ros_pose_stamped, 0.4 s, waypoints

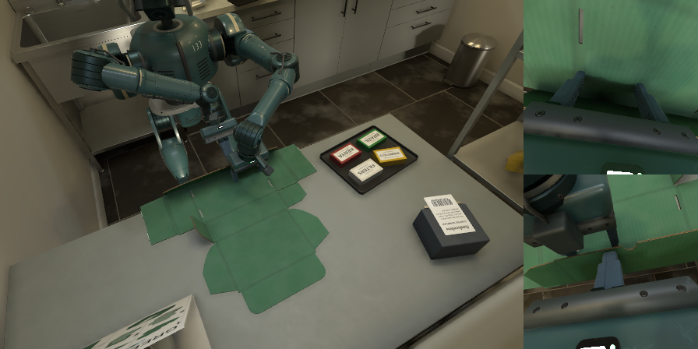R 471 8 863, 64 1 -77, 1 -100 0, 0. L 509 45 817, -23 0 -97, 1 -100 0, 80. Base. Camera 1105 -164 1542, -60 26 -76, 45 89 -5
right_pose: {position: {x: 0.4711, y: 0.0076, z: 0.8630}, orientation: {x: -0.941, y: -0.003, z: -0.338, w: 0.002}}
right_gripper: {position: 0.0000}
left_pose: {position: {x: 0.5093, y: 0.0453, z: 0.8166}, orientation: {x: 0.993, y: 0.007, z: -0.114, w: 0.001}}
left_gripper: {position: 0.0795}
base: {forward: 0.0000, left: 0.0000, turn_left: 0.000}

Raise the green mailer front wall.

right_pose: {position: {x: 0.4429, y: -0.0545, z: 0.8999}, orientation: {x: -0.951, y: -0.003, z: -0.308, w: 0.003}}
left_pose: {position: {x: 0.5074, y: 0.0432, z: 0.8046}, orientation: {x: 0.993, y: 0.002, z: -0.120, w: 0.001}}
left_gripper: {position: 0.0800}
base: {forward: -0.0001, left: 0.0001, turn_left: 0.000}
